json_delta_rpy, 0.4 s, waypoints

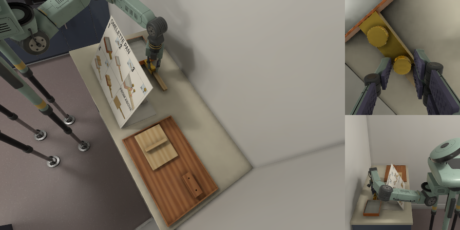R 678 -280 55, 0 0 -100, 74 -67 0, 32. Base. Camera 262 -801 824, 38 26 -89, 79 -59 17

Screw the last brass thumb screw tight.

{"arm": {"position": {"x": 0.0, "y": 0.1, "z": -0.1}, "rotation": {"roll": 0.0, "pitch": 0.0, "yaw": -0.1}, "grip": 0.17}, "base": {"forward": 0.0, "left": 0.1, "turn_left": 0.0}}
